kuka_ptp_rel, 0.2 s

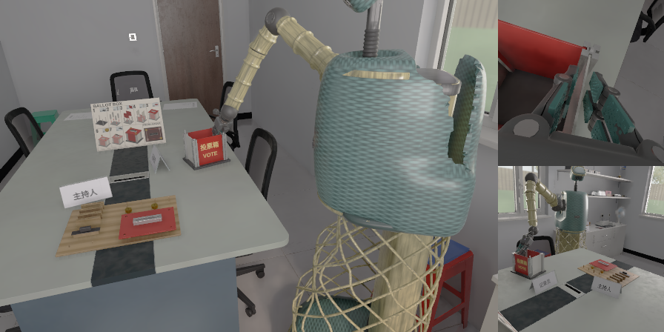R joints 130 34 -4 102 -138 -35 -40, 785 -625 148, 51 -50 -70, -71 -71 0, 20. Torso joints 681. Base. Camera 115 1123 780, 25 -88 -41, -97 -26 -3

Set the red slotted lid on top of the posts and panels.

PTP_REL {A1 3.38, A2 -1.20, A3 -1.44, A4 2.44, A5 1.46, A6 0.35, A7 -0.80}
